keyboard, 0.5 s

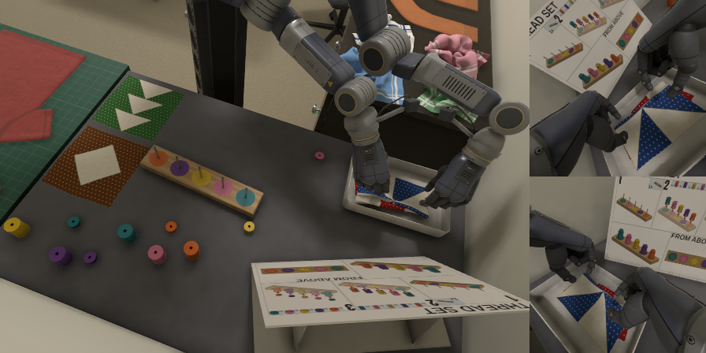R 351 664 376, 50 86 8, 1 8 -100, 14, tips 15 26 124, 16 67 125, 6 44 74, -10 40 66, -21 39 59. L 454 665 343, -2 99 11, 48 -8 87, 14, tips 15 -26 124, 15 -68 125, 6 -44 74, -10 -40 66, -21 -39 59. Base. Camera 740, 8 87 49, 100 -9 0

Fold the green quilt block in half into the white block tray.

R> r49 x1 L> r50 x1
